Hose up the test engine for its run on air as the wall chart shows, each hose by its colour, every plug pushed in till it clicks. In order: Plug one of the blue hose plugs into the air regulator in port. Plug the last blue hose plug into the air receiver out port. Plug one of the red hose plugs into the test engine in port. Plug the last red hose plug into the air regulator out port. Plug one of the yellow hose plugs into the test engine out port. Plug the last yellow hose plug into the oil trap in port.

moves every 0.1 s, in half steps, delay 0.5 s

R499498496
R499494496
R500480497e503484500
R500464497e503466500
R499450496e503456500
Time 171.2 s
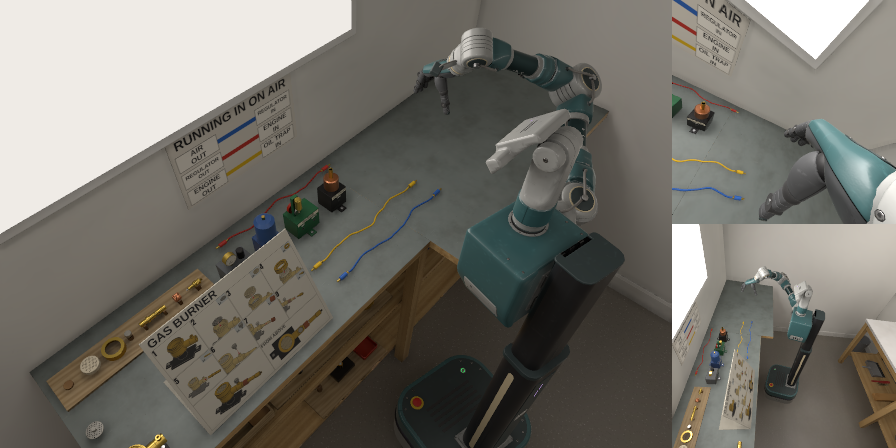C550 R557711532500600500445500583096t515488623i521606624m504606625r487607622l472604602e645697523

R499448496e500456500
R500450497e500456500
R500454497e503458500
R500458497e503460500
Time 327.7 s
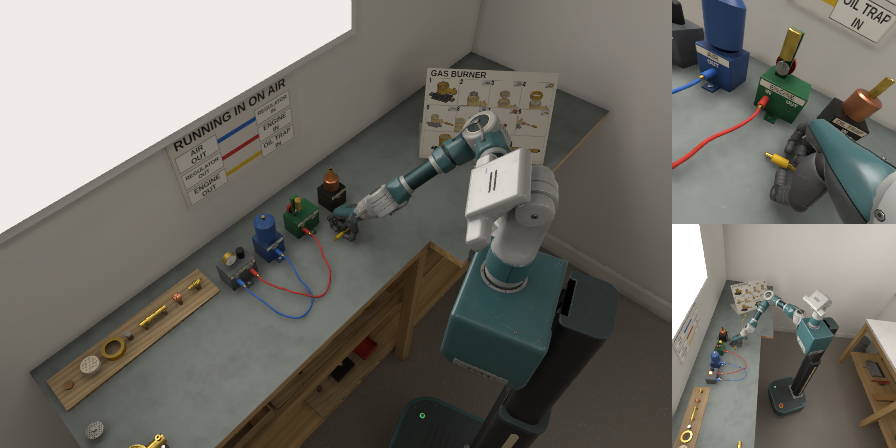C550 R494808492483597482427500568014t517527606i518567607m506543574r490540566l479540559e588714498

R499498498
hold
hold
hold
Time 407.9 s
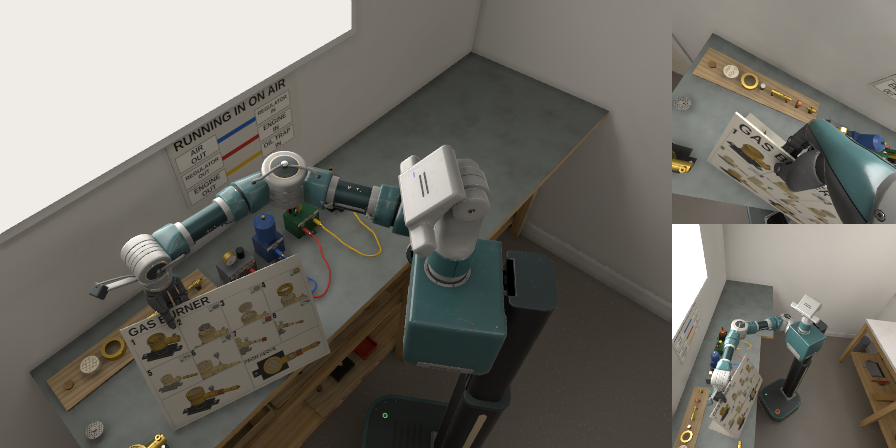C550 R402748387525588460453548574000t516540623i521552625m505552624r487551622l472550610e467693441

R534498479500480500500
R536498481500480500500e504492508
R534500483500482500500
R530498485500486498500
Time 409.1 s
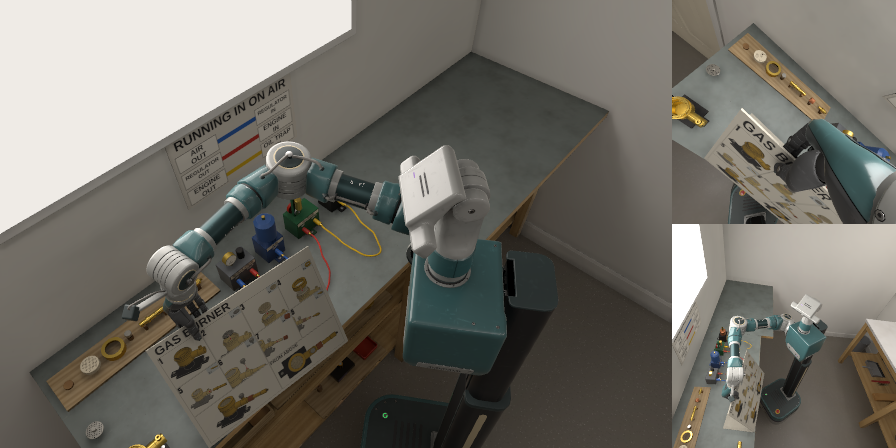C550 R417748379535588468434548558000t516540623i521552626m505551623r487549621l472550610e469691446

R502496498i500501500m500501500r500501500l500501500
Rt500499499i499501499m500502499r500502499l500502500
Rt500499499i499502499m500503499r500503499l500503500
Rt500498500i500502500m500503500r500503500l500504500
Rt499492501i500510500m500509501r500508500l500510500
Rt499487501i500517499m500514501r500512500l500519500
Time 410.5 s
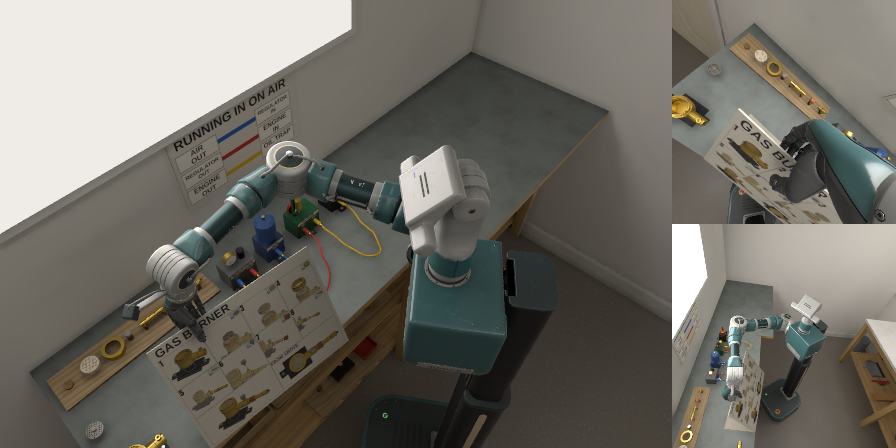C550 R417748379536588468434548558038t515521624i521575625m504573625r488570621l471574610e469691446

R502498498
hold
R498488502
R492472510
R486452522
R481434532
R501436546500504500500
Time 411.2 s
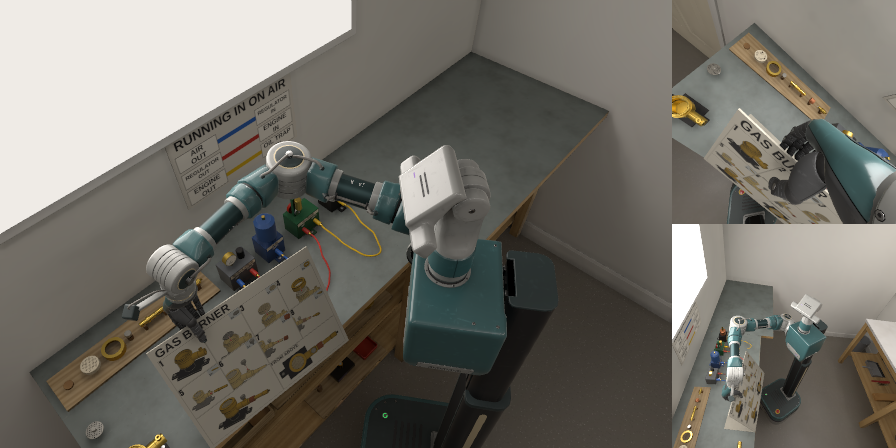C550 R417748379536588468434548558040t515519624i521575625m504574625r487575621l473577609e469691446

R539458561502508500500
R571482571502510500500
R585494571500510500500
R585502567500510498500
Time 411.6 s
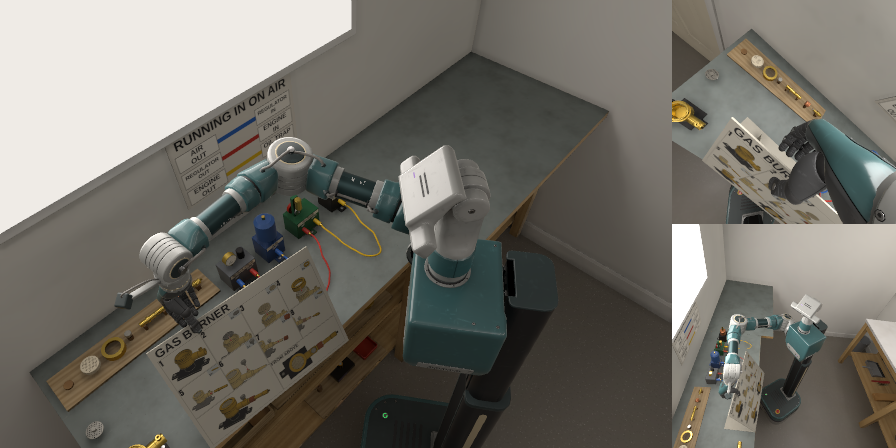C550 R413739384536588468434548558040t515519624i521575625m504574625r488575621l473577609e470687447

R579504561500510498500
R567502549502508498500
R551502535
R532502521500502500500
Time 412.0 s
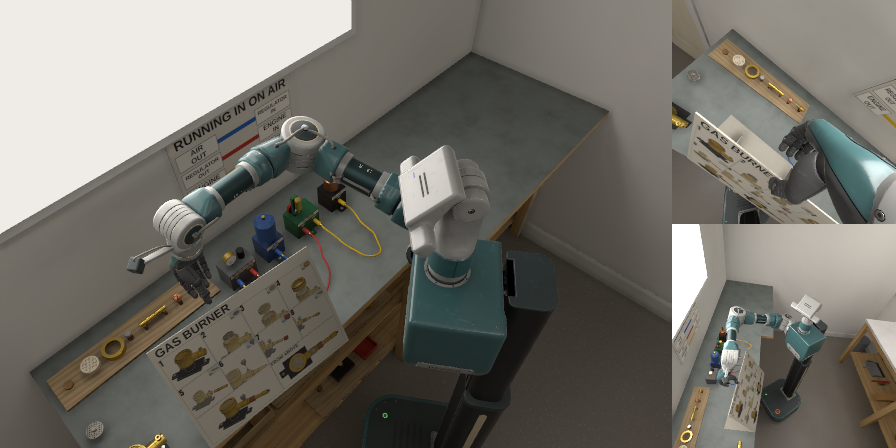C550 R423733396533588466438548562040t515519624i521575625m504574625r488575621l473577609e476684458

R514502508500502500500
hold
hold
hold
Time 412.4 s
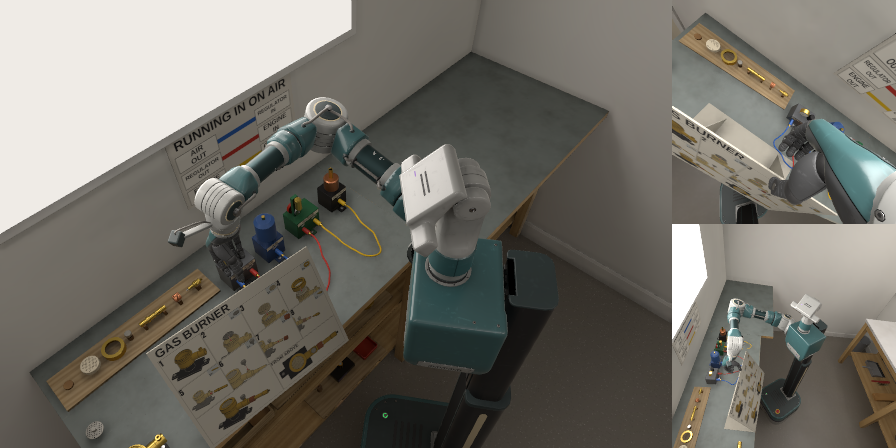C550 R439733410531588464442548566040t515519624i521575625m504574625r488575621l473577609e489685477

hold
R482504476e480492478
R465512453500498500500
R465524441
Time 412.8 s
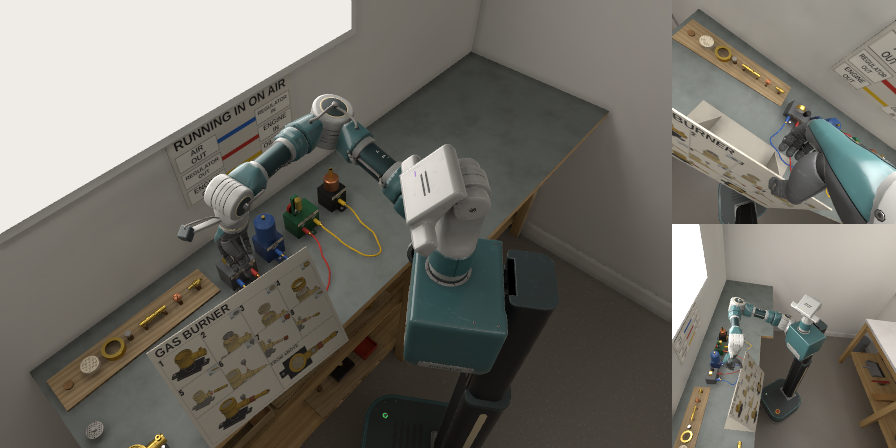C550 R440734411531588464443548566040t515519624i521575625m504574625r488575621l473577609e491685478

R479536448
R499540462500500500500
R514544472
R520542478
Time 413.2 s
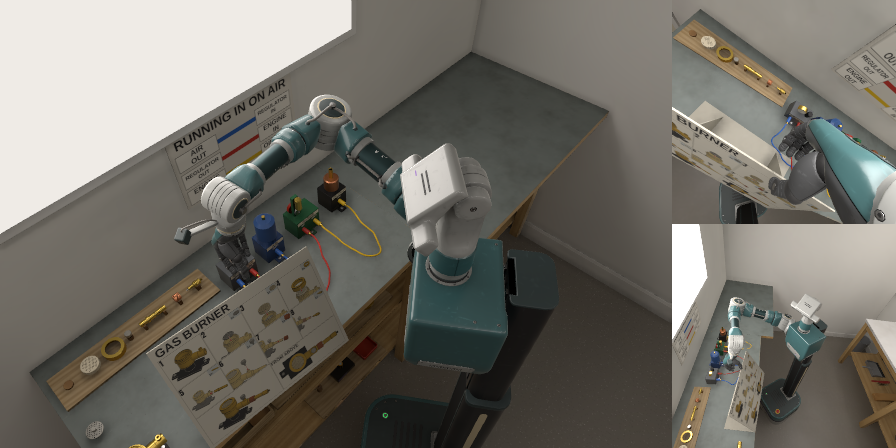C550 R437735407532588464442548566040t515519624i521575625m504574625r488575621l473577609e487684474

R518538480
R510522486
R504508494
hold
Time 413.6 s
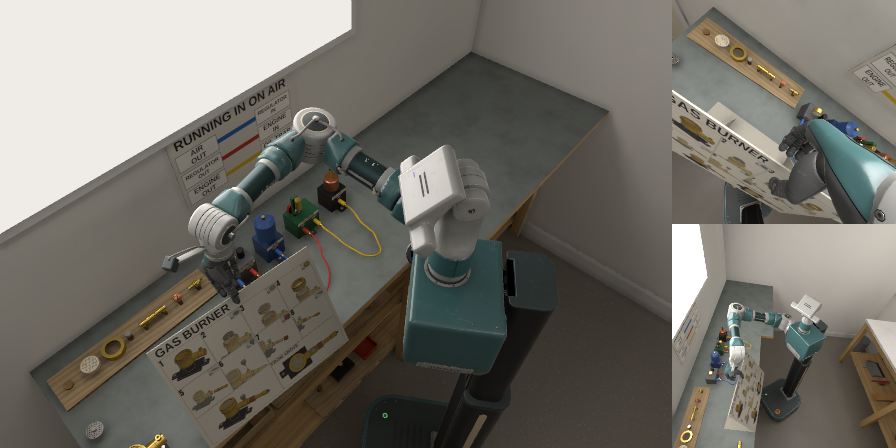C550 R435743398532588464442548566040t515519624i521575625m504574625r488575621l473577609e482688469

hold
Rt500504500i500497500m500498500r500498500l500496500
Rt500506500i500495500m500495500r500495500l500494500
Ri500495500l500494500
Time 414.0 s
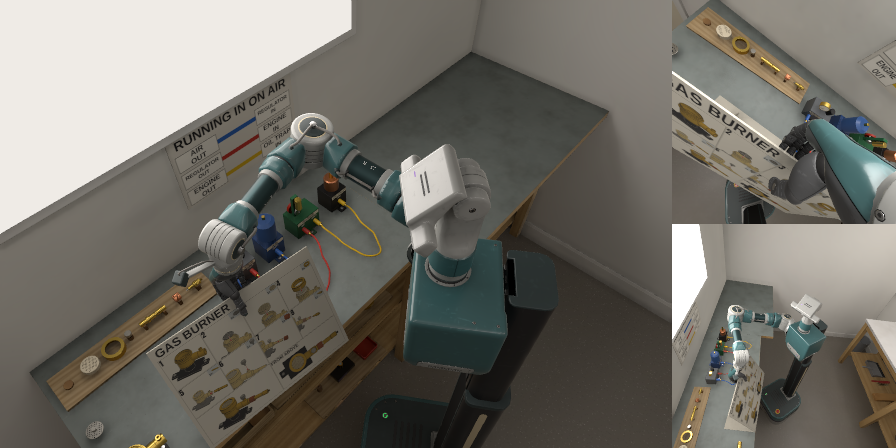C550 R437749396532588464442548566040t515519624i521575625m504574625r488575621l473577609e481690468

Rt500505500i500495500m500495500r500495500l500495500
Rt500504500i500495500m500495500r500495500l500495500
Rt500504500i500495500m500495500l500495500
Rt500504500i500494500m500495500r500496500l500495500
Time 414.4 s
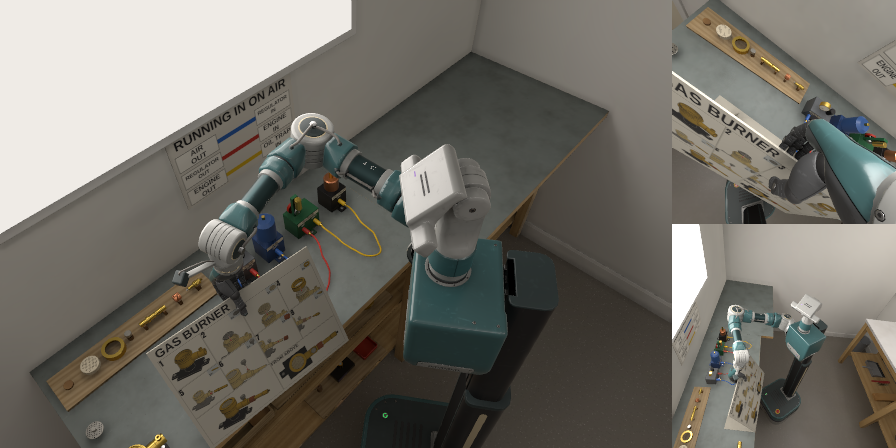C550 R437749396532588464442548566034t515522624i521572626m504572625r488573621l473574609e481690468

Rt500505500i500494500m500495500r500496500l500496500
Rt500504500i500494500m500495500r500496500l500496500
Rt500505500i500494500m500495500r500495500l500496500
Rt500505500i500494500m500495500r500495500l500496500
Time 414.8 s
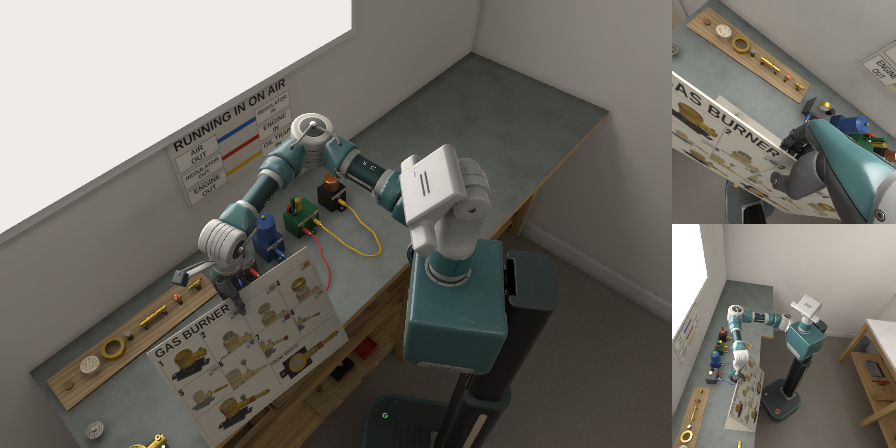C550 R437749396532588464442548566023t515528625i521566626m504565625r488567621l473567609e481690468

Rt500505500i500494500m500495500r500495500l500496500
Rt500505500i500494500m500495500r500495500l500496500
Rt500505500i500498500m500495500r500495500l500496500
Rt500505500i500499499m500496500r500495500l500496500
